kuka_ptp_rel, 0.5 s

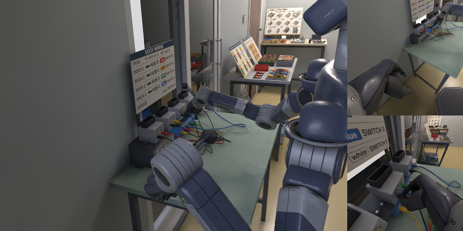R joints 42 58 -49 58 2 -66 105, 691 -490 139, 62 2 -78, 3 -100 0, 1, tips 15 37 124, 16 60 126, 6 45 63, -10 43 56, -22 42 51. L joints 79 58 -41 109 95 -107 3, 363 301 273, -15 -34 -93, -91 42 -1, 15, tips 15 -26 124, 15 -68 126, 6 -43 74, -10 -40 66, -21 -39 59. Torso joints 551. Base. Camera 115 797 714, 42 -83 -38, -90 -43 -6

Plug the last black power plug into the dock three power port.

R: PTP_REL {A1 -0.28, A2 0.23, A3 0.08, A4 -0.64, A5 0.05, A6 0.28, A7 0.01}
R: GRIP(9.6)
R: SET_thumb({thumb_x 0.1, thumb_y -7.6, thumb_z 0.4})
R: SET_index({index_x -1.1, index_y 4.7, index_z -0.9})
R: SET_middle({middle_x 0.1, middle_y -1.0, middle_z 3.0})
R: SET_ring({ring_x 0.2, ring_y -1.1, ring_z 4.1})
R: SET_little({little_x -0.8, little_y -0.2, little_z 2.3})
L: PTP_REL {A1 -0.12, A2 0.03, A3 -0.07, A4 -0.11, A5 -0.10, A6 0.07, A7 -0.01}
L: GRIP(14.5)
SET_base({forward -0.3, left 0.0, turn_left -0.05})
